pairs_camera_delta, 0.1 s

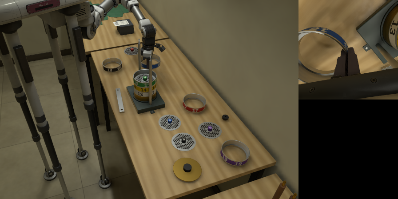R -4 -198 1652, 0 76 65, -14 64 -76, 2. Base. Camera 1034, 0 -76 -65

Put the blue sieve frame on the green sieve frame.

position x=+20 y=-28 z=-41 rotation rx=+0.0 ry=+7.8 rz=+6.9 grip=-2 | base forward=+0 left=+0 turn_left=+0.0
